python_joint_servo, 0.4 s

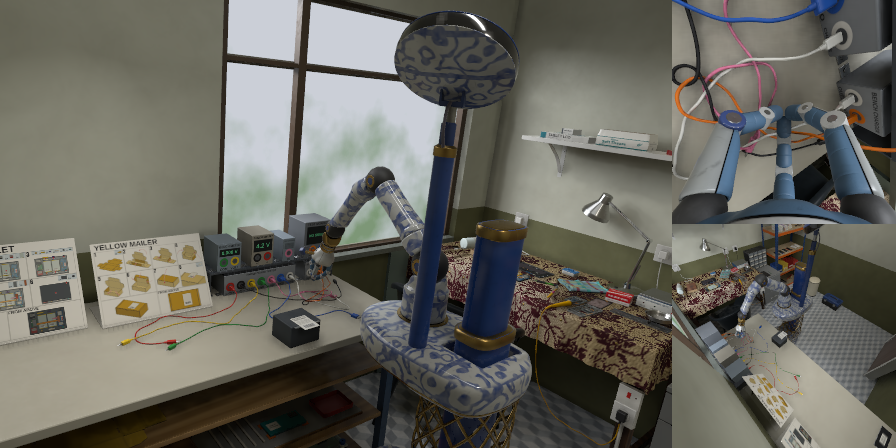R joints 2 46 -1 96 10 16 45, 652 -15 73, 38 2 -92, 51 -84 19, 3, tips 0 -10 145, 9 5 144, -7 4 144. Torso joints 528. Base. Camera -876 1141 818, 75 -61 -26, -61 -79 9
arm.servo_j([0.036, 0.802, -0.010, 1.669, 0.170, 0.284, 0.793])
arm.gripper.move(0.003)
arm.move_thumb(0.000, -0.010, 0.145)
arm.move_index(0.009, 0.005, 0.144)
arm.move_middle(-0.007, 0.004, 0.144)
torso.move(0.528)
base.move(0.000, 0.000, 0.000)

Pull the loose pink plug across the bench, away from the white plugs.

arm.servo_j([0.276, 0.842, 0.243, 1.655, 0.092, 0.279, 0.477])
arm.gripper.move(0.013)
arm.move_thumb(0.000, -0.014, 0.147)
arm.move_index(0.013, 0.007, 0.146)
arm.move_middle(-0.013, 0.008, 0.146)
